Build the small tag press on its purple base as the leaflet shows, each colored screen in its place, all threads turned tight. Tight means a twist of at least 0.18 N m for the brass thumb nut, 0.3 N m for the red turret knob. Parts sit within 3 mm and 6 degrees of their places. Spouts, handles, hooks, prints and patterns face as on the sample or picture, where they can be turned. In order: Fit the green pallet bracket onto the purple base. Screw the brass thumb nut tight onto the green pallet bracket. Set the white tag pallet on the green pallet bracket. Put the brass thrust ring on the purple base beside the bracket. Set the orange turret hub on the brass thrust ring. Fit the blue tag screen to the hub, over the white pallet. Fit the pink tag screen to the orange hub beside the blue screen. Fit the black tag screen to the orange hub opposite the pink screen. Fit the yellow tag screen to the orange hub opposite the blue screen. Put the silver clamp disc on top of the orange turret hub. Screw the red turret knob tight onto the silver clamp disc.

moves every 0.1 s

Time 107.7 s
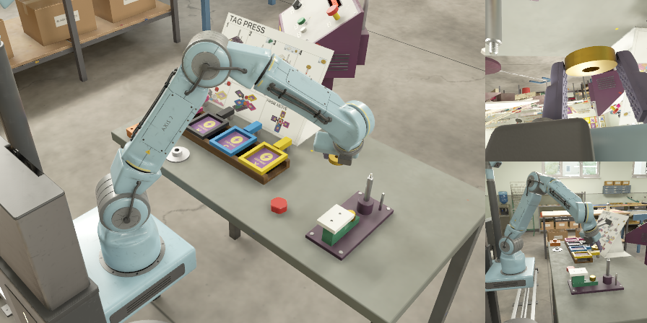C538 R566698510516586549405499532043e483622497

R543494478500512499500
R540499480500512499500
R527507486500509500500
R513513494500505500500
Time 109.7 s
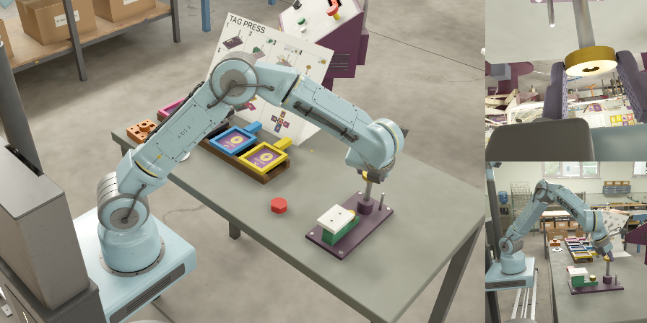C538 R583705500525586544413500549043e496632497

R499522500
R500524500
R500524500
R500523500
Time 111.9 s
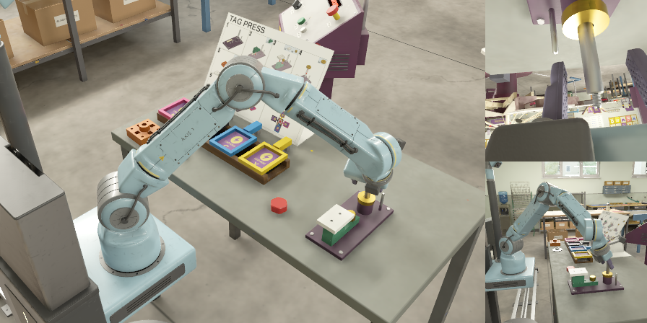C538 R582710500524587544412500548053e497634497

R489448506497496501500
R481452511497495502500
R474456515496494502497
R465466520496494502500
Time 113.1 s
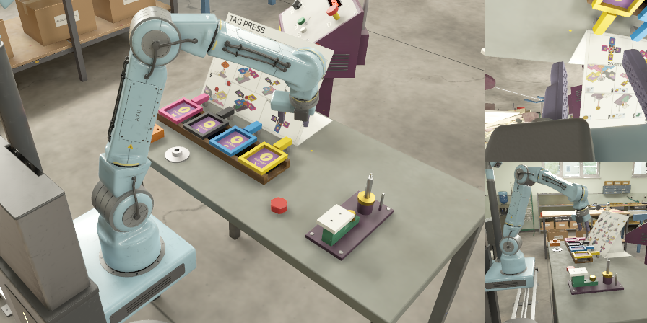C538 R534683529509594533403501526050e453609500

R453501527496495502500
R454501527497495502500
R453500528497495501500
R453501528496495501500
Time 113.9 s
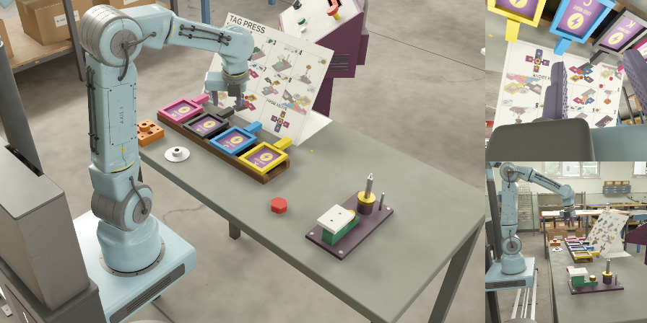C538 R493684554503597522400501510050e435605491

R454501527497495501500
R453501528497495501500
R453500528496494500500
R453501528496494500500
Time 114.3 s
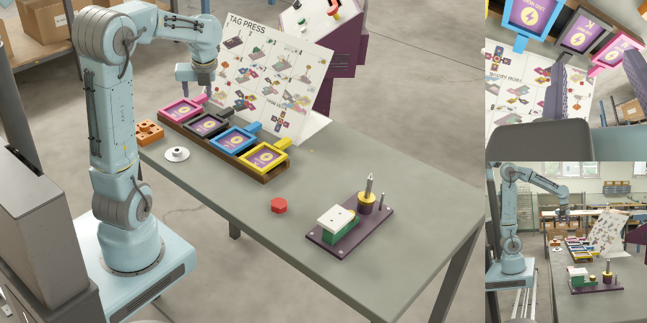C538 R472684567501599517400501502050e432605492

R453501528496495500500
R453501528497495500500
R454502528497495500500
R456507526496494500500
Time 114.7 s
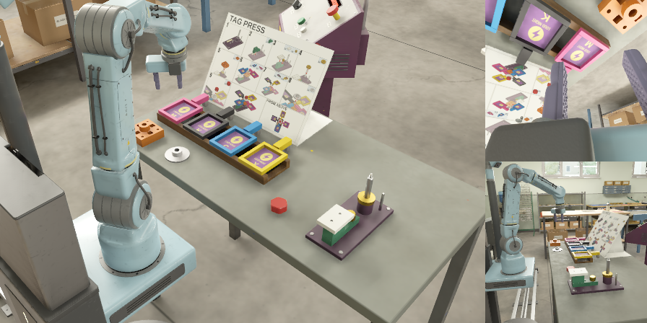C538 R452684579500599512400501494050e431606499

R457515525496494500500
R462525522496494500500
R469532518497495500500
R477539514497495500500
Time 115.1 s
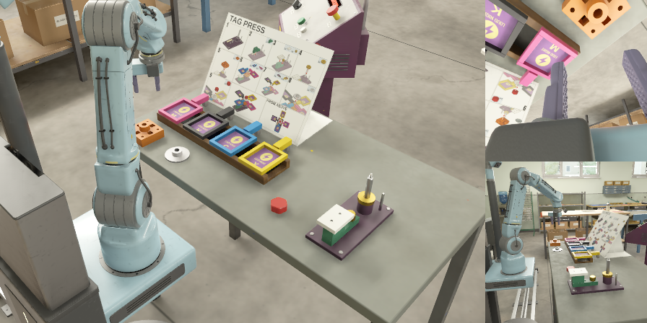C538 R435695589500600505401501485050e431609512

R483543510497495500500
R489546506497496500500
R494543503498497500500
R498534501499498500500
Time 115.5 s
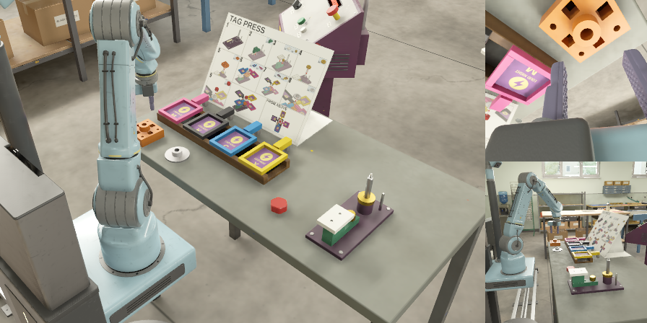C538 R429714592500600501402500479050e430614526

R499524501499498500500
R500512500
R500504500
hold
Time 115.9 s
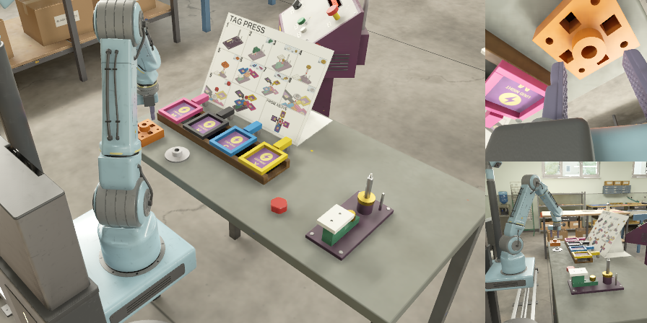C538 R429721592500600500403500477050e431616531

hold
R500508500
R498516499500500499491
R497518499
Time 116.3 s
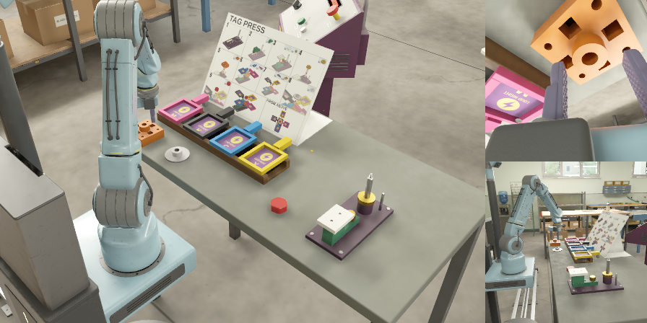C538 R429724592500600500403500478049e430617533

R496515499
R498509499
hold
R500500500
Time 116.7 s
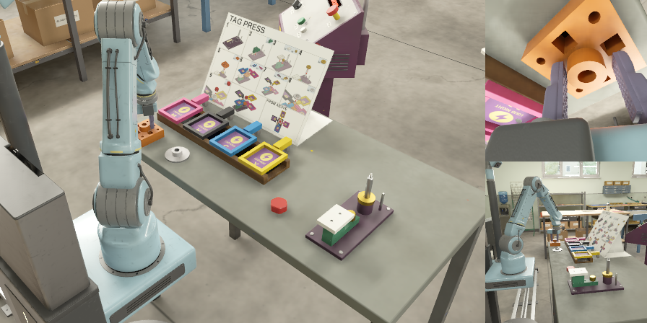C538 R428729592501600500403501478041e430619535

R500500500501500500482
hold
hold
hold
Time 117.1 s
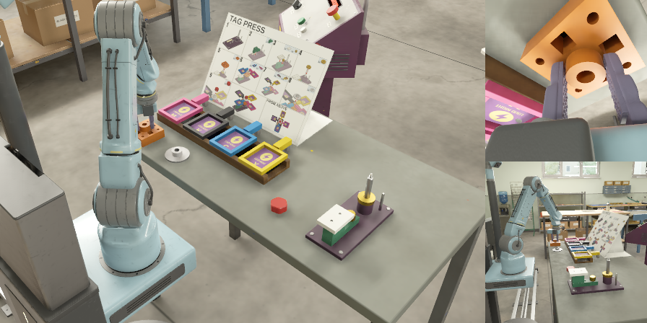C538 R428729592501600500403501478033e430618535

hold
hold
hold
hold
R501491500500499500500
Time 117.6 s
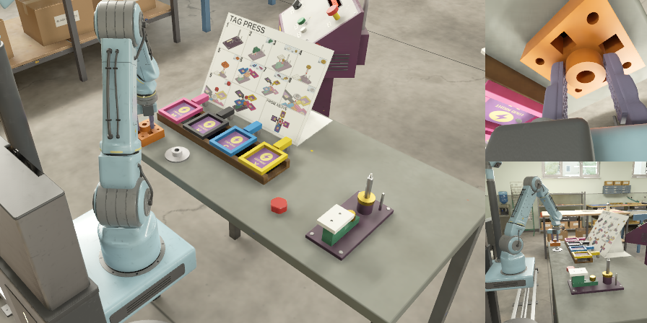C538 R428729592501600500403501478033e430618535

R504482498500498500500
R517476491500493500500
R532473483500488500500
R541476477500487501500
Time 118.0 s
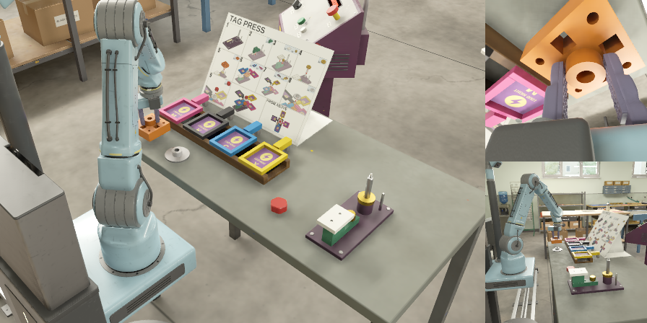C538 R433721589501600500405501470033e433614526

R543482475500486501500
R545487475499486500500
R546488474499487500500
R546488475500487500500
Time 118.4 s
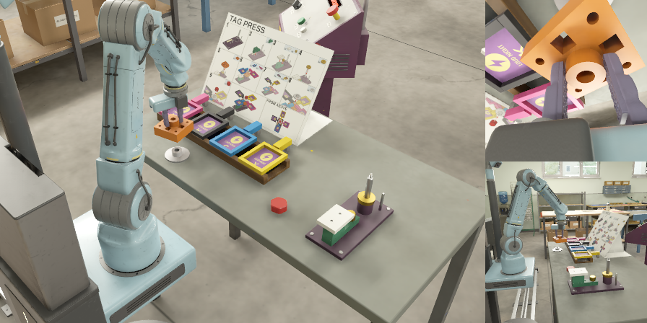C538 R455713577500600500414500448033e438610515

R546489475500487500500
R546489474500487500500
R546489474500487500500
R545489475500487500500
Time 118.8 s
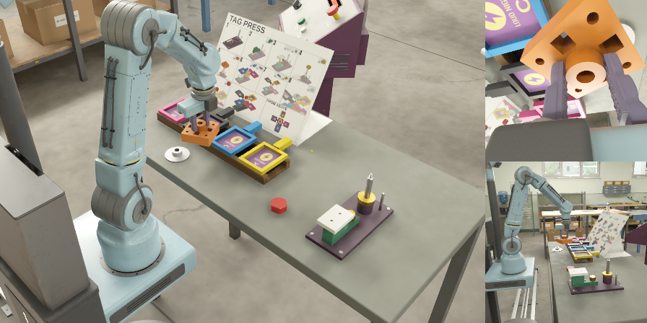C538 R472709567500600501425500434033e442609508

R546489475499486500500
R546489474499486499500
R546489475500487499500
R545489475500487500500
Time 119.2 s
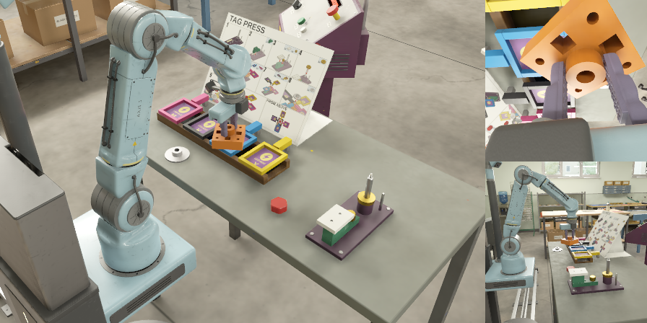C538 R495704554500600500443501418033e446609504

R546489475500487500500
R546488475500486500500
R546488474500486500500
R545489475499487500500
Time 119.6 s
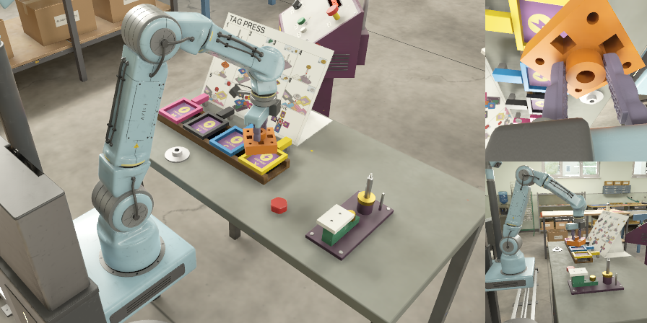C538 R515700542500600501461501408033e454610503

R545489475499487500500e524506496
R545489475500487500500
R546489474500487500500
R545489475500486499500
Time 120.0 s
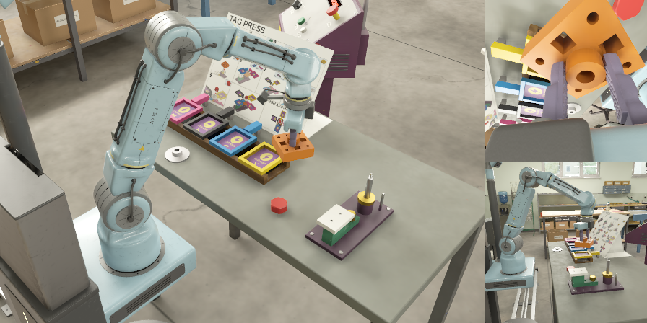C538 R535695531499600500480500402033e465614501

R544489476500486499500
R545488474500487500500
R546489474500487500500
R545490475500486499500
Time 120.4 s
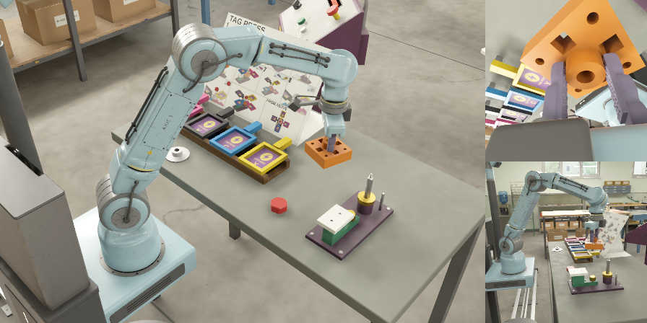C538 R555691519499600501501501400033e478620499

R543492476500486499500
R543496477500486500500
R539502478499487500500
R525509486499490499500
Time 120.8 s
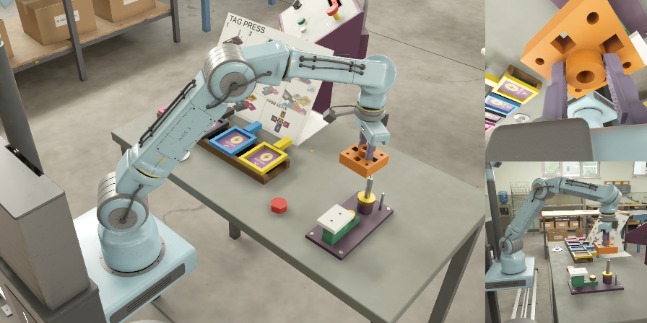C538 R572689510499600501519501402033e493630496

R512513493500494499500
R503508499
hold
hold
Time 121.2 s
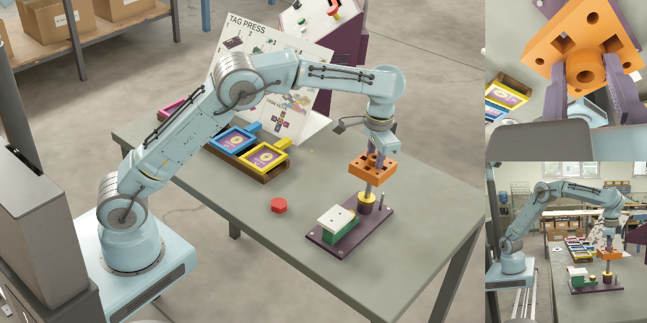C538 R577694507500600501527501404033e496632495

hold
hold
R500502500
R500506499
R500510499
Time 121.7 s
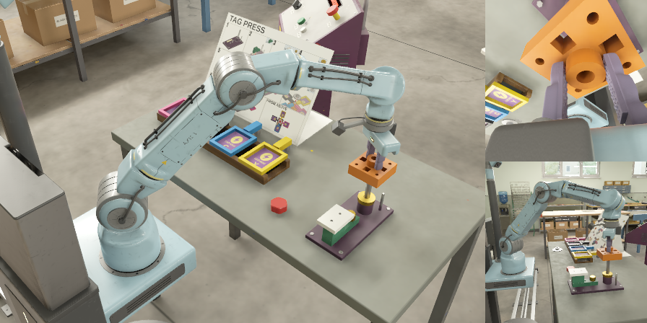C538 R577695507500600501527500404033e497632495

R500512500
R500516500
R500520500
R499522500500500501500
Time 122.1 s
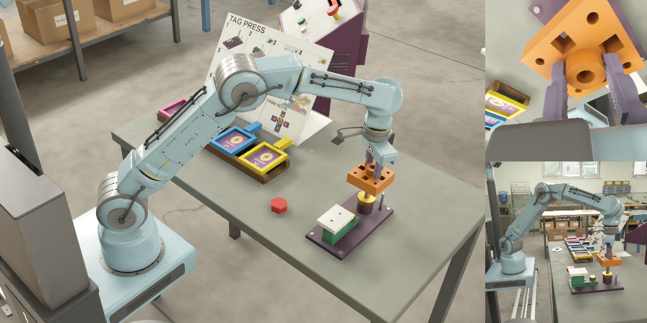C538 R577702507500600500527500404033e498634495

R499520500
R500520500
R500518500
R500513500
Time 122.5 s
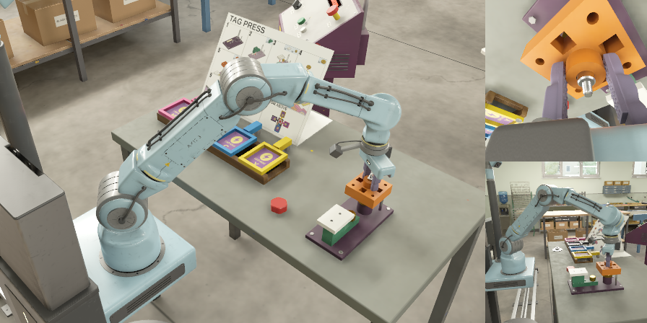C538 R577711507499600501527501404033e500636495

R500507500
R500503500
hold
hold
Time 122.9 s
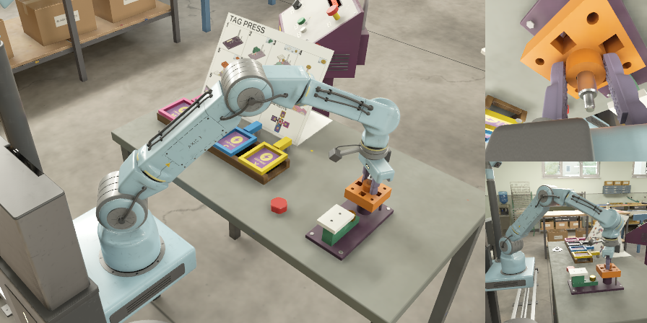C538 R577715507499600501527501404033e501636495

R500501500500500500513
hold
hold
hold
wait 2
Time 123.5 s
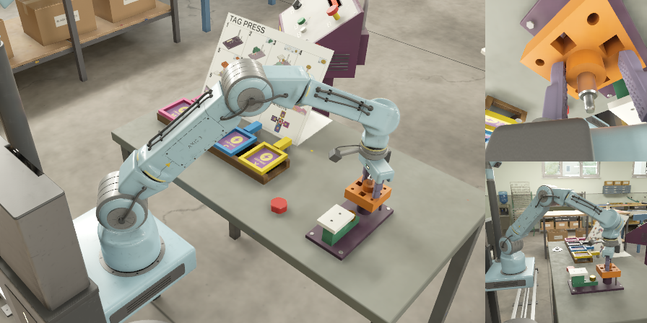C538 R577715507500600501527501404046e501637495

R499493503
R498484505
R498472505500499500500
R497465505500498500500
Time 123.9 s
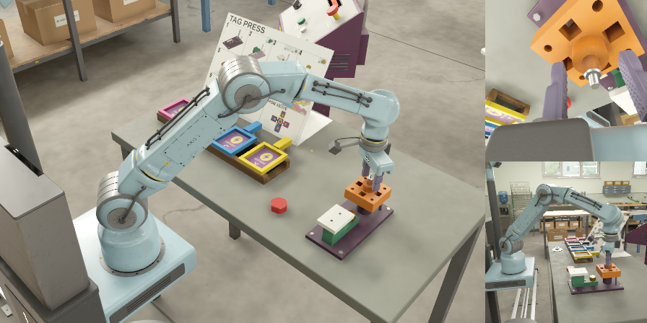C538 R576708509499600501527501404046e499635496

R489461513500496500500
R479464522500494500495
R470473531500494500500
R466484535499494500500
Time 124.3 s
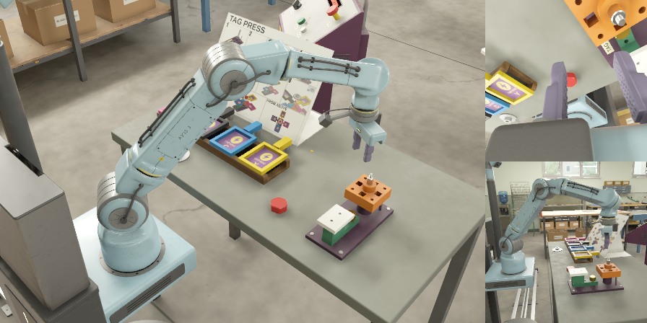C538 R568693518500600501534501406041e490627498

R465492538499494500500
R463497540500494500500e477486507
R462500539500494500500
R463500538500494500500
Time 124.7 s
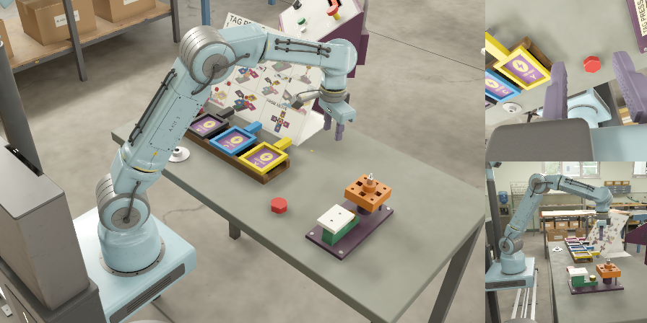C538 R554691533500600500542500409041e479621503

R464500539500494501500
R463501539500494501500
R464501539501494500500
R463500539501494500500
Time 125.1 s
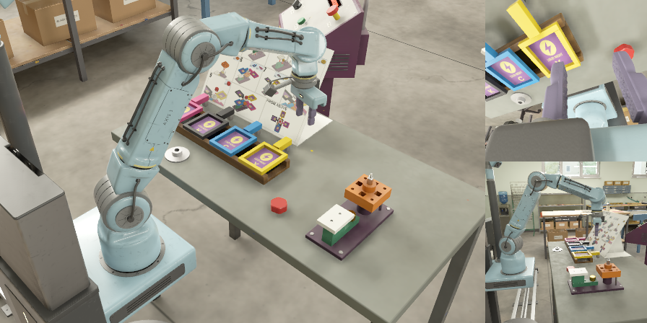C538 R536691553500600500551500414041e471618507

R464500539500494500500
R464501539500494500500
R464503538500494500500
R464505537500494500500
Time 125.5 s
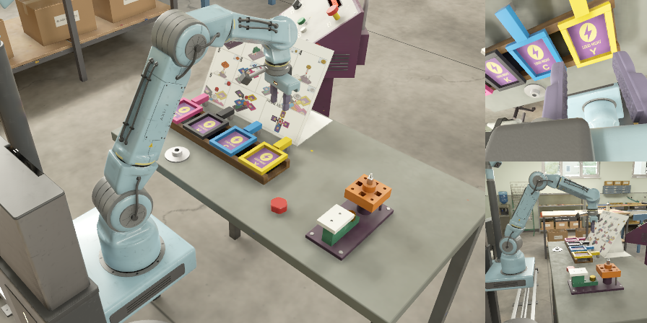C538 R520692570500600500559500419041e466617513

R465512537500494500500
R470520533500494500500
R475529527500494500500
R480536521500495500500
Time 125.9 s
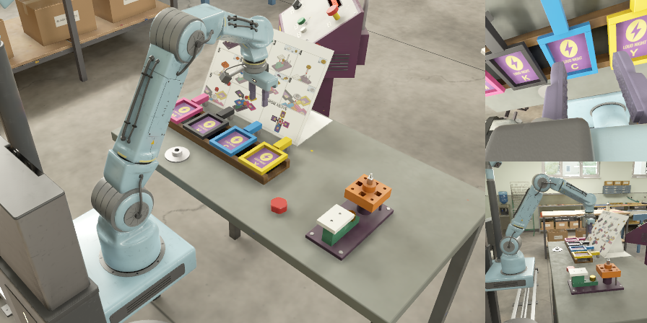C538 R506700584500600500566500425041e464619521

R486540514500495500500
R492541509501496500500
R496534504501497500500
R498524501500498500500
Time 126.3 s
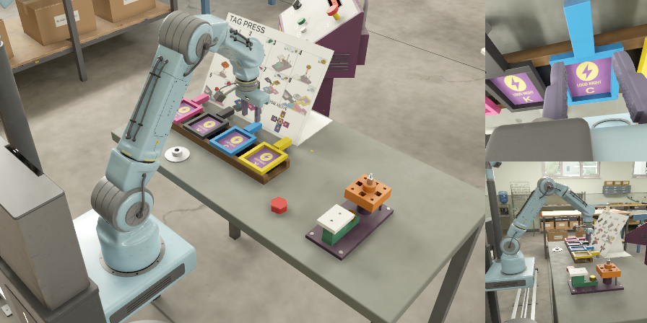C538 R502717589500600500571500429041e468624528

R499511500
R500504500
hold
hold
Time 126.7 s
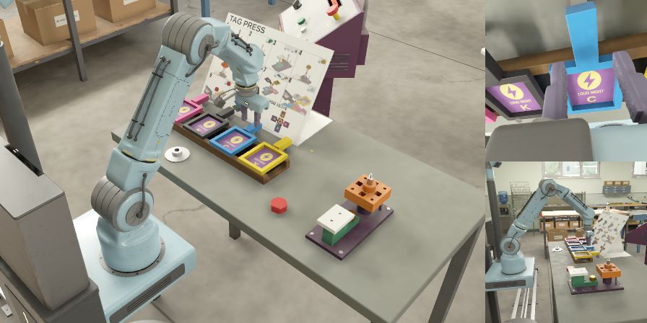C538 R502720589500600500571500430041e468625529

R502508499
R503517498500500501490
R503520497
R503516497500499500500
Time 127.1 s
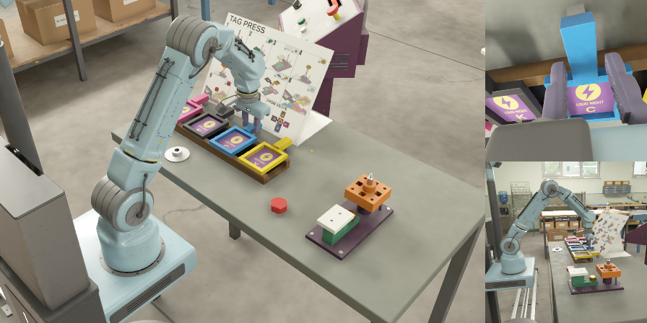C538 R503726588499600500571501430031e471627530

R502509498
hold
hold
R500500500500500500483
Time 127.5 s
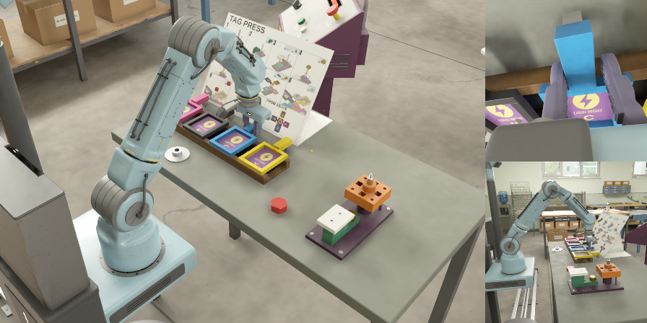C538 R503729588500600500572500430031e472628531

hold
hold
hold
hold
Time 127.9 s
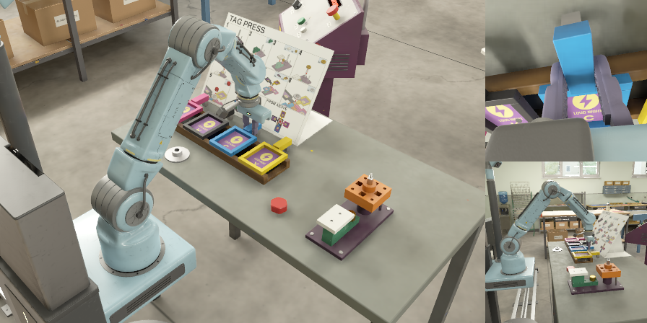C538 R503729588500600500572500430024e472628531

hold
hold
hold
R500491499
R502482496
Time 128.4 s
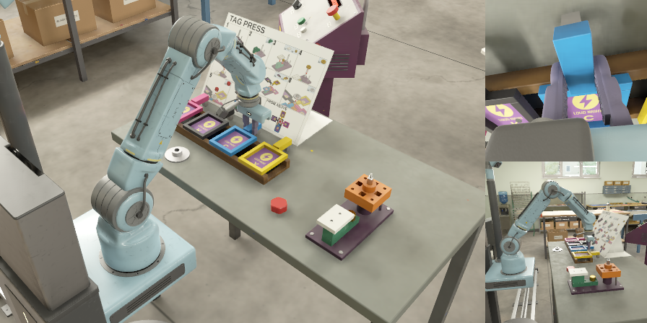C538 R503728588500600500572500430023e471627530

R511476484
R521476471
R526479462
R527484459
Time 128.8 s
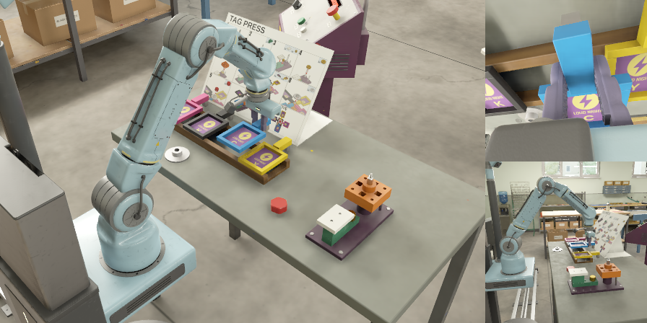C538 R509719579500600500572501430023e470622521

R528488458
R529489458
R529490459
R529490457e507497477
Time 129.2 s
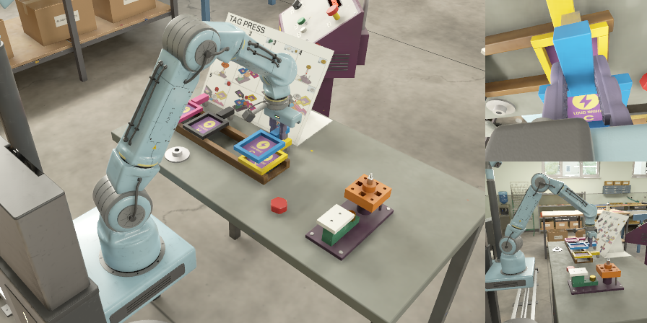C538 R523713558500600500572501430023e472619510

R529490457
R529490458
R529491458
R529490457500501500500
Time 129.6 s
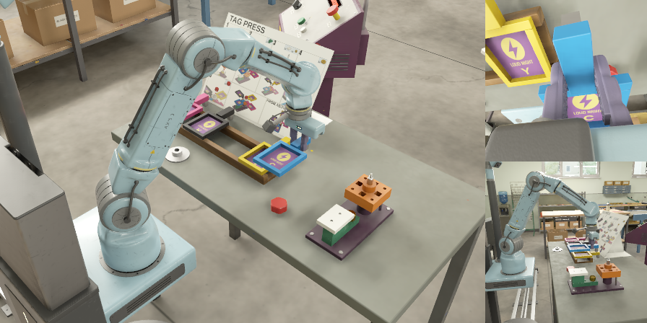C538 R536709539500600500572501430023e475618501

R529490458
R528491458
R528491458
R529490457
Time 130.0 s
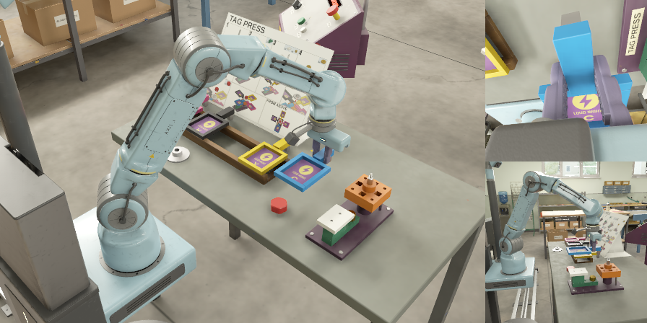C538 R548705520499600501571501430023e479619494

R529492458
R528494459
R527498461
R524503463
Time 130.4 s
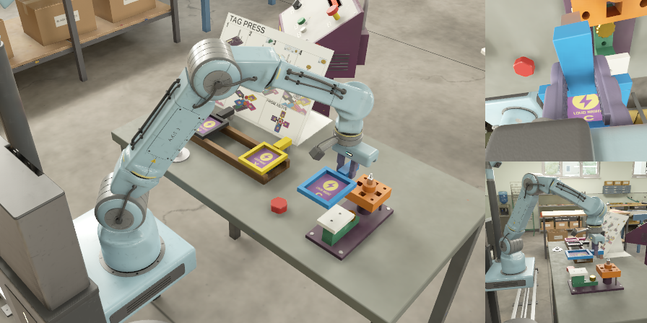C538 R559702504500600501571501430023e485623487

R516510477
R508513489
R502509497
R500503499
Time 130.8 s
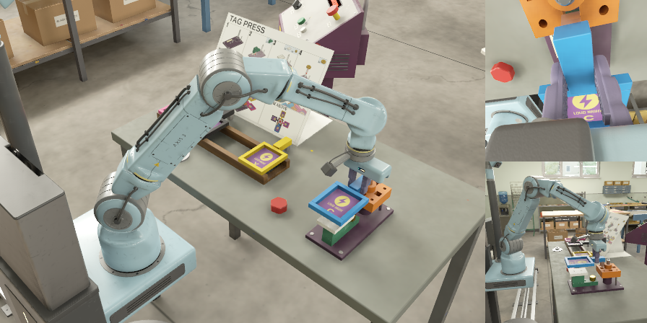C538 R565707495500600501571501430023e490626485

hold
hold
R500503501499500500500
R499507501
R499509501499500500500
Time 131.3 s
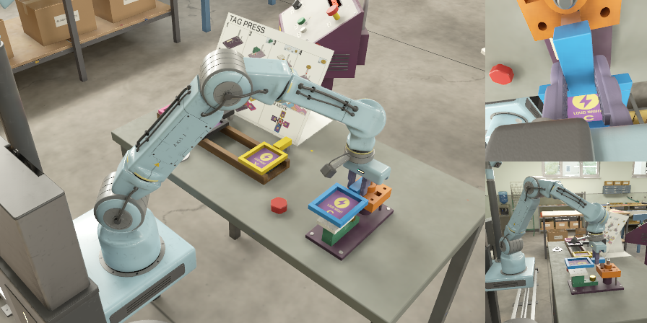C538 R565708495500600500571500430023e490626485

R500509500
R500510500
R500512500
R500510500
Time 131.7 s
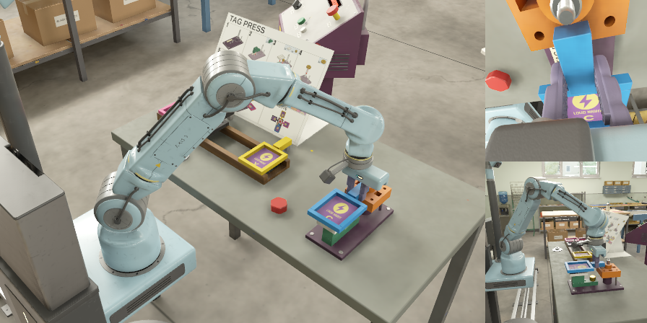C538 R565713495500600500571500430023e492627485

R500507500
hold
hold
R500500500500500500514
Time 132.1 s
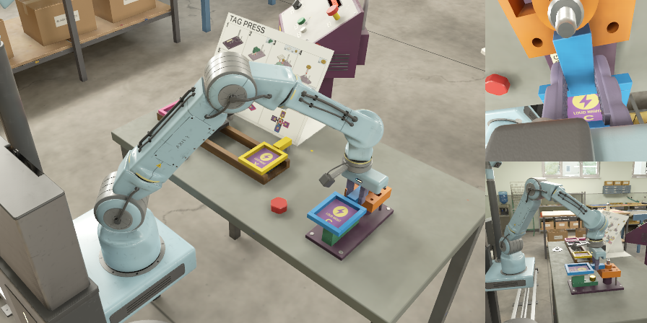C538 R565715495500600500571500430023e492628485

hold
hold
hold
hold
hold
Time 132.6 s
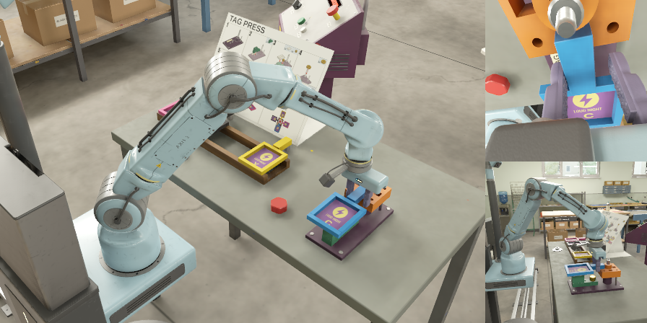C538 R565715495500600500571500430037e492628485

R498493502
R496484505
R494475507499500500500
R492471510
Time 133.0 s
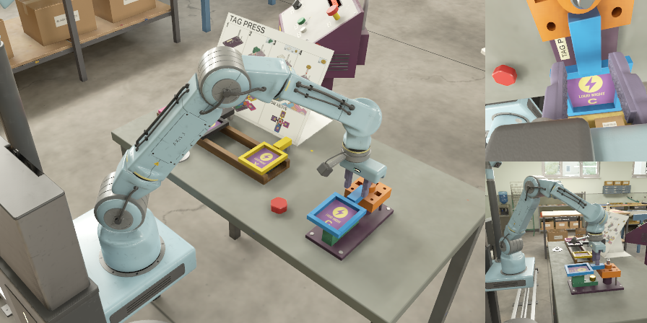C538 R563707497500600499571499430037e489626486

R482477523
R471488536500500500504e478486509
R466497543
R466501542
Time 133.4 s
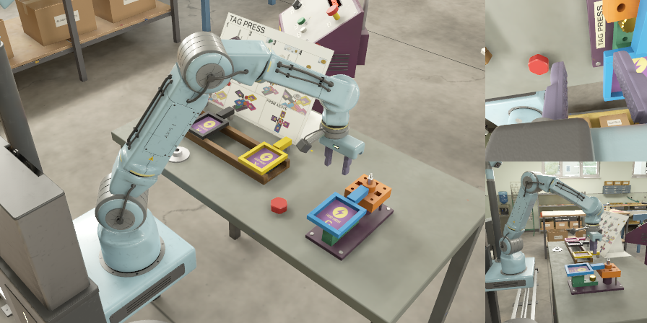C538 R551702513500600499571499430041e480620491

R467503543
R467504542
R466505543501500500500
R466504543
